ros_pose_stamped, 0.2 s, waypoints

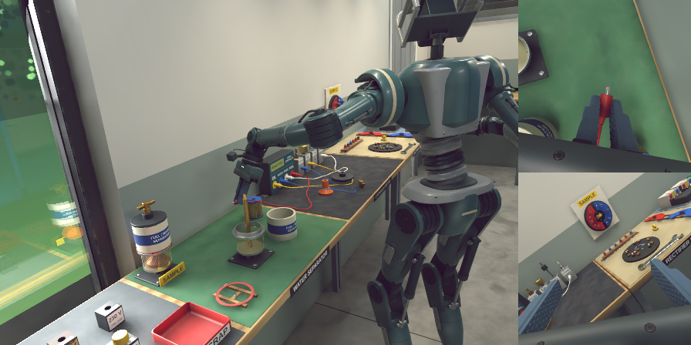R 279 -341 188, 96 26 -7, 22 -91 -34, 110. L 163 661 111, -5 44 -90, 99 11 0, 14. Base. Camera -951 955 567, 90 -30 -31, -34 -93 -10
right_pose: {position: {x: 0.2792, y: -0.3410, z: 0.1878}, orientation: {x: -0.731, y: 0.031, z: -0.650, w: 0.205}}
right_gripper: {position: 0.1100}
left_pose: {position: {x: 0.1627, y: 0.6612, z: 0.1113}, orientation: {x: -0.650, y: -0.725, z: -0.151, w: 0.170}}
left_gripper: {position: 0.0135}
base: {forward: 0.0000, left: 0.0000, turn_left: 0.000}

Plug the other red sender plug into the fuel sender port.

right_pose: {position: {x: 0.2791, y: -0.3412, z: 0.1880}, orientation: {x: -0.731, y: 0.031, z: -0.650, w: 0.205}}
left_pose: {position: {x: 0.1874, y: 0.6292, z: 0.2088}, orientation: {x: -0.689, y: -0.660, z: -0.217, w: 0.208}}
left_gripper: {position: 0.0004}
base: {forward: 0.0000, left: -0.0003, turn_left: 0.000}
